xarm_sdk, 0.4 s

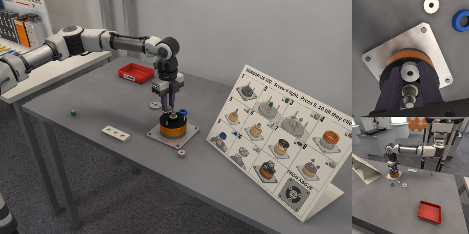R 692 -367 95, 0 0 -100, 97 -25 0, 23. Base. Camera -76 -909 693, 69 46 -57, 55 -83 0
arm.set_servo_cartesian([691.9, -367.2, 95.3, 179.8, -0.1, 75.7])
arm.set_gripper_position(179)
base.move(0.0, 0.0, 0.0)

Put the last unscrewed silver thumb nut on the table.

arm.set_servo_cartesian([668.0, -344.7, 111.7, 179.8, 0.0, 79.7])
arm.set_gripper_position(102)
base.move(-0.1, 0.1, 0.0)
